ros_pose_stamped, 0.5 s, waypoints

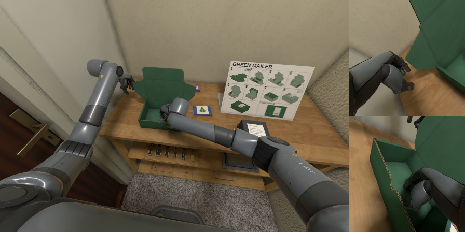R 586 122 20, 1 2 -100, 78 62 2, 34, tips 17 22 124, 26 72 125, 6 72 124, -15 72 121. L 681 352 137, 3 0 -100, -98 19 -3, 32, tips 17 -23 124, 26 -71 125, 6 -71 124, -15 -71 121. Base. Head 8 50. Camera 125 11 616, 64 9 -77, 14 -99 0
right_pose: {position: {x: 0.5857, y: 0.1224, z: 0.0197}, orientation: {x: 0.436, y: 0.900, z: 0.010, w: 0.001}}
right_gripper: {position: 0.0337}
right_thumb: {thumb_x: 0.0174, thumb_y: 0.0218, thumb_z: 0.1235}
right_index: {index_x: 0.0258, index_y: 0.0721, index_z: 0.1248}
right_middle: {middle_x: 0.0056, middle_y: 0.0720, middle_z: 0.1244}
right_ring: {ring_x: -0.0148, ring_y: 0.0722, ring_z: 0.1210}
left_pose: {position: {x: 0.6811, y: 0.3520, z: 0.1367}, orientation: {x: -0.638, y: 0.770, z: -0.011, w: 0.009}}
left_gripper: {position: 0.0318}
left_thumb: {thumb_x: 0.0170, thumb_y: -0.0227, thumb_z: 0.1237}
left_index: {index_x: 0.0257, index_y: -0.0709, index_z: 0.1248}
left_middle: {middle_x: 0.0056, middle_y: -0.0711, middle_z: 0.1242}
left_ring: {ring_x: -0.0147, ring_y: -0.0709, ring_z: 0.1214}
base: {forward: 0.0000, left: 0.0000, turn_left: 0.000}
head: {pan: 0.141, tilt: 0.874}

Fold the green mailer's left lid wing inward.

right_pose: {position: {x: 0.5858, y: 0.1217, z: 0.0148}, orientation: {x: 0.437, y: 0.900, z: 0.012, w: 0.002}}
right_gripper: {position: 0.0347}
right_thumb: {thumb_x: 0.0179, thumb_y: 0.0216, thumb_z: 0.1240}
right_index: {index_x: 0.0254, index_y: 0.0716, index_z: 0.1247}
right_middle: {middle_x: 0.0056, middle_y: 0.0721, middle_z: 0.1243}
right_ring: {ring_x: -0.0144, ring_y: 0.0723, ring_z: 0.1209}
left_pose: {position: {x: 0.6630, y: 0.3209, z: 0.1364}, orientation: {x: -0.650, y: 0.760, z: -0.009, w: 0.009}}
left_gripper: {position: 0.0320}
left_thumb: {thumb_x: 0.0171, thumb_y: -0.0225, thumb_z: 0.1237}
left_index: {index_x: 0.0255, index_y: -0.0711, index_z: 0.1248}
left_middle: {middle_x: 0.0056, middle_y: -0.0712, middle_z: 0.1241}
left_ring: {ring_x: -0.0150, ring_y: -0.0702, ring_z: 0.1213}
head: {pan: 0.143, tilt: 0.873}
